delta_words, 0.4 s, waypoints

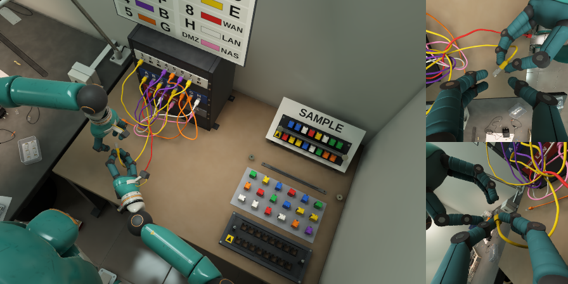R -265 1008 436, -39 4 92, 55 81 21, 12, tips 0 -8 145, 12 10 145, -12 33 146. L -274 975 468, -2 100 0, -54 -1 -84, 34, tips 0 28 145, 12 -24 147, -12 -23 146. Base. Camera 1171, 3 90 43, 100 -3 0

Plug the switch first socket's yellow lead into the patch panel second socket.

R right 4 up 19 away 8 tipnear 4 cw 3 tipleft 6 close 12t500515493i500478488m500500500 L left 56 up 19 away 28 tipaway 4 cw 10 tipright 1 close 2t500498500i500500500m500499500
